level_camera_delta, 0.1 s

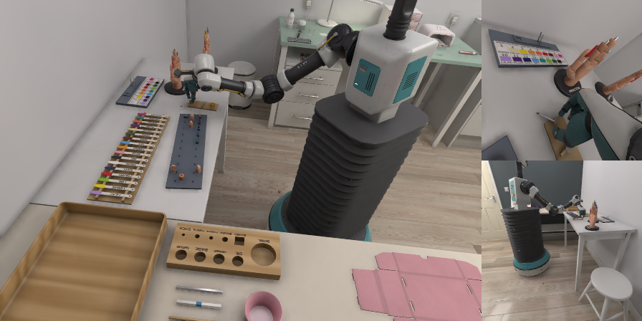R -165 700 1181, -2 100 -1, -50 0 87, 12, tips 15 28 124, 15 65 126, 6 43 74, -10 40 66, -22 39 59. Base. Camera 1516, 6 66 75, 100 -8 0

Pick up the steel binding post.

R500510501500499500495t500502500i500499500m500501500r500500501l501500501 B500500500
